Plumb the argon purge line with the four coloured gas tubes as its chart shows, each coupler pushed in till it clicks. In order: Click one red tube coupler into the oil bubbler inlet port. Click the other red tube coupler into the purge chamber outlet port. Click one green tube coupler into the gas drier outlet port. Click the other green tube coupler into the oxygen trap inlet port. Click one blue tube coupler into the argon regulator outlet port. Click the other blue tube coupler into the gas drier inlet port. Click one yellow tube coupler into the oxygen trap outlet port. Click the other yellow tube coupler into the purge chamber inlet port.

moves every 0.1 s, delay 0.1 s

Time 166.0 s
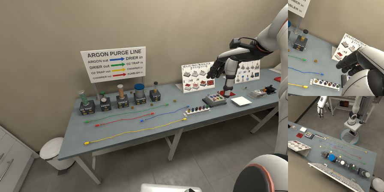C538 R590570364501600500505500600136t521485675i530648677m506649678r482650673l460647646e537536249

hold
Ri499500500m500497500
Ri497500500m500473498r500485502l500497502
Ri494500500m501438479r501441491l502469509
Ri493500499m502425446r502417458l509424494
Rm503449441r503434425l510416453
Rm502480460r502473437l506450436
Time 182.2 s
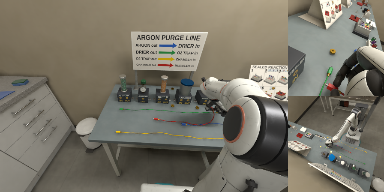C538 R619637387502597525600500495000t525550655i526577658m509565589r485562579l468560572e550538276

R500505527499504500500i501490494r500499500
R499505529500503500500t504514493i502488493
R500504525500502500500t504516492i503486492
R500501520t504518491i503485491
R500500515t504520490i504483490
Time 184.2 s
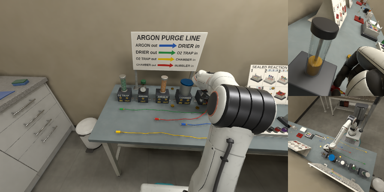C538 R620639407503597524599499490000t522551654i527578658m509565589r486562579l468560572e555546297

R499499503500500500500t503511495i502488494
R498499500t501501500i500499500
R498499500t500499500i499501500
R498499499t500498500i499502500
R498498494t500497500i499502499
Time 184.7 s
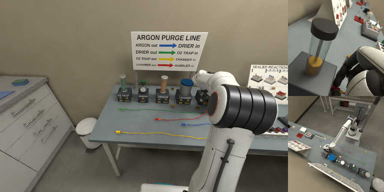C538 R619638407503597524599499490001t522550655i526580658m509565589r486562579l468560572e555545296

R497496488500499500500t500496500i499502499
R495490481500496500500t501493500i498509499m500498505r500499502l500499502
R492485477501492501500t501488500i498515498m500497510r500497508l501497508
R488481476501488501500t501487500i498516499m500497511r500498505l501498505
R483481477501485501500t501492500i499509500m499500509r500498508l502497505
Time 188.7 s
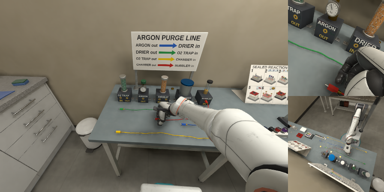C538 R525648373475597501503499600008t524544655i525586657m509561605r486557594l469555585e543536250

Rt500504500i500495500
Rt500504500i501495500
R501499499t500504500i501494500
Rt500504500i501494500
Rt500504500i500494500
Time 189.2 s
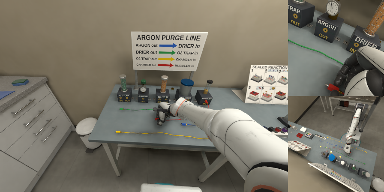C538 R525648374475597502504499600000t524549655i526579658m509562605r486557594l469555585e543536250

Rt501503498i501496497m500500499r500500499l501500499
Rm500500498r500500498l501500498
Rt501505498i501494497m500500497r500500497l500500497
Rt500506498m500500497r500500497
Rm500500497r499501497l500501498
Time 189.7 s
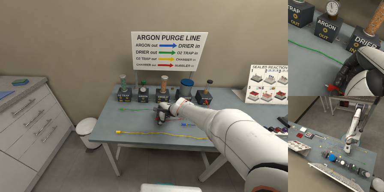C538 R525648374475597502504499600000t525549655i526577657m509562602r486557591l470556582e543536250

hold
Rt501508497i501494497m500500497r500501498l501501498
R500496500
R501491500500502501500t501509496i501492496m500500498r500500498
R503485500500505501500m500500498r500500498l500500498
R506483500500508500500t501510496i502491495m500501496r500501496l500501497
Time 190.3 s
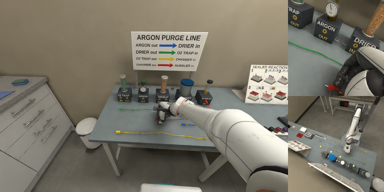C538 R525646373474597502506499600000t524550655i526577657m509562598r486558588l470557579e543536247

R508483500500512500500m500500496r500501496l500501497
R511485501500515500500t501511495i502490494m500501496r499501497l500501497
R516487502500517499500r499501498
R520490503500517499500t501512495i502489494
R523493504500518499500t501512494l501500500
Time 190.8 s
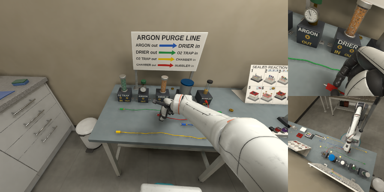C538 R532638375475596510534499594000t524550655i526577657m509563593r485560583l469558575e543537241

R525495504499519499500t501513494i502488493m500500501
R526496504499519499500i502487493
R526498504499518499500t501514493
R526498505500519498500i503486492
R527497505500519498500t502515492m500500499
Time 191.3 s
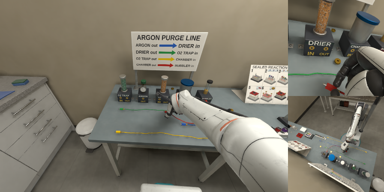C538 R544636377478596516561500579000t525550655i527577657m509563593r485560583l469558575e543537242

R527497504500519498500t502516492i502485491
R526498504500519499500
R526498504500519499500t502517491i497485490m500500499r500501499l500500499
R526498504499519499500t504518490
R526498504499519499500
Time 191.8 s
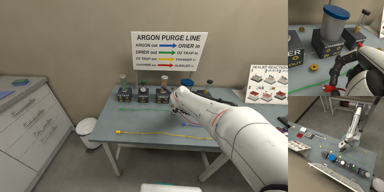C538 R559634380486596523585500553000t522550655i529577657m509563592r486560582l469558574e543536249

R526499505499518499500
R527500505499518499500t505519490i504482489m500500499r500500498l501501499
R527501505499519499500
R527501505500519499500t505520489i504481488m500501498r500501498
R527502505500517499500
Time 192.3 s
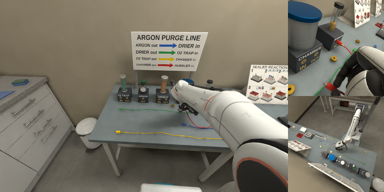C538 R575634384495596526598500518000t523551655i526577657m509563590r486561580l469559573e543536260

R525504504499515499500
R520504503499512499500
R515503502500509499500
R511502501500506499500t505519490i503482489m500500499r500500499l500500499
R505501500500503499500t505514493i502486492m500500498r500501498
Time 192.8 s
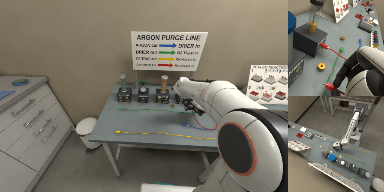C538 R585636385500597526600500499000t523551655i527577658m509564590r486561580l469559573e544536269

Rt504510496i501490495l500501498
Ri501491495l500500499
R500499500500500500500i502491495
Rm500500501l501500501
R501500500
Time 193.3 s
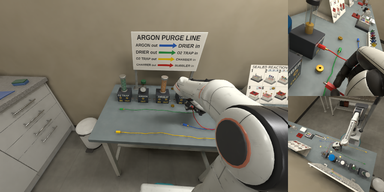C538 R585636386501597526600499497000t524550655i526577658m509564588r486562578l468560571e544537270

R500502507
R500503515499500500500
R500505522
R501505525499500500500t504511495i502490494r499499500
R501504524t504513494i502488493
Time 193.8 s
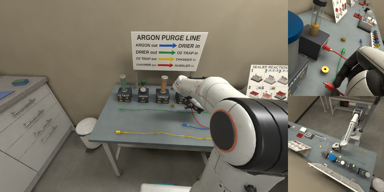C538 R585638393501597524600499497000t524550655i526577658m509564589r486562579l469560572e544539280

R501503521500499500500t504515493i503486492
R500501515t504517491i503484490
R501500511t504519490i502482489
R501499507t504518491
R501499506t504516492i501485491r500501500
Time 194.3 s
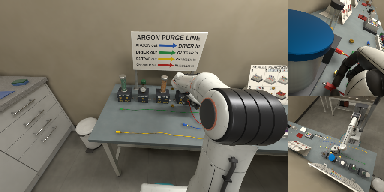C538 R586639402501597523600499498000t524550655i527577658m509564589r485561579l469560572e545541287

R500499505t503512494i501489493m500500499r500501499l500500499
R500498505t503510495i502491495
R500497506t503511495i502490494l501500500
R501497507t504513494i503488493m500500501
R501498508t504515492i503486491r500500501
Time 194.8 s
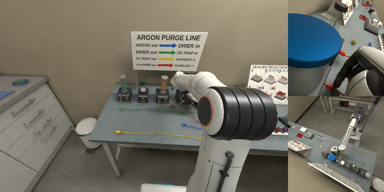C538 R586639405501597524600499497000t524550655i526578658m509564588r485562578l468560571e545542290

R500499509t504517491i503484490
R499498510t504519491i503482489
R499499509t505520489i504480487
Rt503520490
R499499507
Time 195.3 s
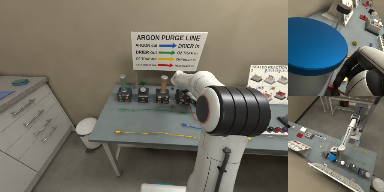C538 R586639408501597524600500497000t523551655i526578658m509564589r486562579l469560572e545543292

hold
hold
R498499503t503515493i503484491
R498499501t501505498i501494497
Rt500499500i500501500l500500501
R498499500t500498500l500500501
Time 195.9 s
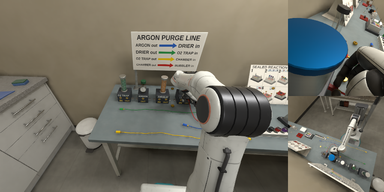C538 R586639407501597524600500497000t522551655i526578658m509564589r486562579l469560572e545542291

R498498495t500497500i500502500l500500499
R499497488t500497500i500502499l501500499
R499492481t500495500i499506499m500499503r500499502l501499501
R499487474t501490501i498513499m500499508r500500505l501497504
R498479468500501500500t501486502i498515499m500499508r500499506l501497508
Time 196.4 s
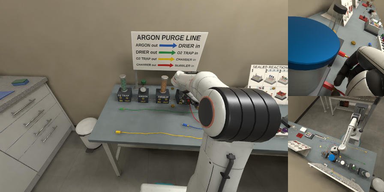C538 R586636402501597524600499498007t522546655i525585657m509563591r486561581l469559573e544540283

R498476465501502501500t501489501i499511499m500500509r500497509l501499505
R498477469t501496500m499499508r500497507l502497504
R499482475t501500499m499499506r500498505l501498504
R499487483t500501499r500500503
R500492489500500500500m500500502r500500502l500500502
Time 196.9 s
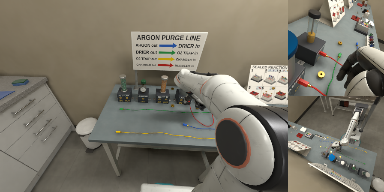C538 R585626387501597526600500496024t524534655i524599656m508562604r486558592l470554582e543536267

R500496494r500499502l500501502
hold
Rl501501502
hold
hold
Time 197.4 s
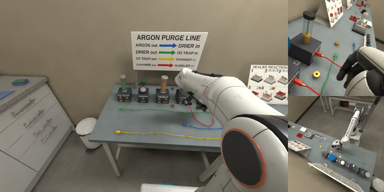C538 R585624385501596526600500496024t523535655i524599656m508562606r486557594l470555585e543536265

R500494500e500495501
R500486499e500487501
R500479499e500480501
R501476499e500478501
R501477500e500478501
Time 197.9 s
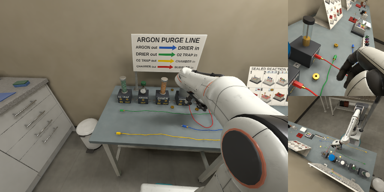C538 R585624385501597526600500496024t523535655i524599656m508562606r486557594l470556585e543535265

R500482499e500480502
R500491499
hold
hold
hold
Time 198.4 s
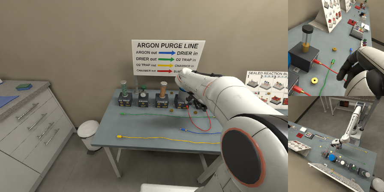C538 R585624385501597526600500496024t523535655i524599656m508562606r486557594l470556585e543536265

hold
R503499498500503500500
R506499497500506500500
R510500496500509500500
R513500494500512500500
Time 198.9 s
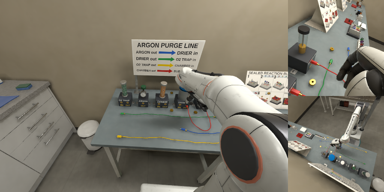C538 R587624384503597526599500488024t523535655i524599656m508562606r486557594l470556585e544536267

R516499493500515500500
R518499492500517500500
R519500493499518500500
R519500493499518500500
R519500494500518500500
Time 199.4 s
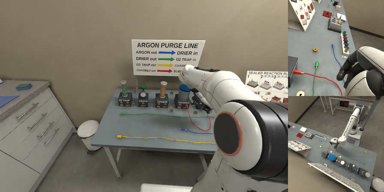C538 R597624380510597524591501458024t523535655i524599656m508562606r486557594l470556585e545537275

R519501496500518500500
R519503498500518500500
R520504500500518501500
R519505501501518502500
R519505503502518501500
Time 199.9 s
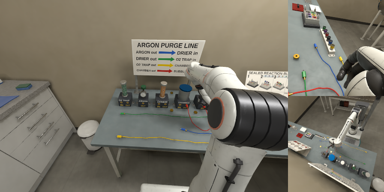C538 R609626379516597520569504427024t523535655i524599656m508562606r486557594l470556585e549541287

R518506505502517501500
R519507506502517502500
R519509507503518502500
R519509507503518501500
R518508507503517501500
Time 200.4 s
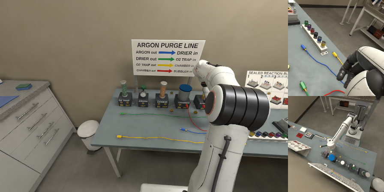C538 R619630383520596518540509409024t523535655i524599656m508562606r486557594l470556585e556549302

R518509507504517501500
R519512508504517501500
R519516510503517501500
R520522512503516500500
R520527513503515500500
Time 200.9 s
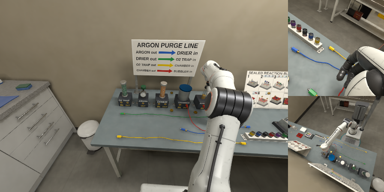C538 R629638388524596517512514402024t523535655i524599656m508562606r486557594l470556585e566561315

R518528512502512500500
R514526511501508499500
R510520509501505499500
R506513506501503500500
R503505503
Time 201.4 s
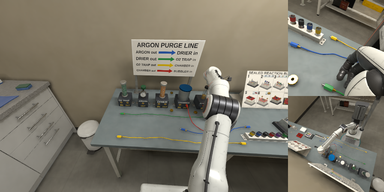C538 R636651394526596513496515401024t523535655i524599656m508562606r486557594l470556585e573576325

hold
hold
hold
hold
hold
R501507493500498500500t501506500i500495500
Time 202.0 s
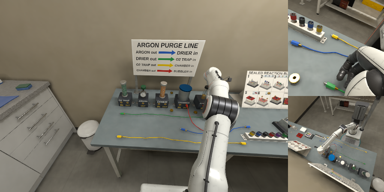C538 R636651394526595514496516401024t523535655i524599656m508562606r486557594l470556585e573576325

R502515488500496500500
R502517489i501495500
R500515493500498499500i501495500
R500512496t500501500i501495500
R499509498t500502500i500495500
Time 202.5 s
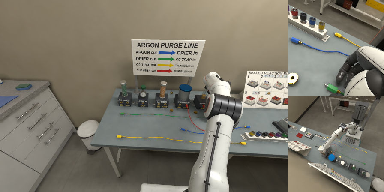C538 R637659390526595515501515401015t524541655i525592657m509562605r486557594l470556585e572572322

Rt500503500i500495500
Rt500503500i500495500
Rt500503500i500495500
Rt500504500i501495500
Rt500504500i501495500
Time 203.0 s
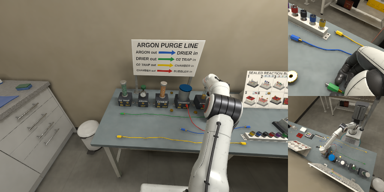C538 R637661390526595515501515401007t524545655i525585657m509562605r486557594l470556585e572572322

R500499499t500504500i501494500
Rt500504500i500494500
Rt500504500i500494500
Rt500503498i500496498r500500499l500500499
Rt500505497i501494497m500500498r500501497l500500498
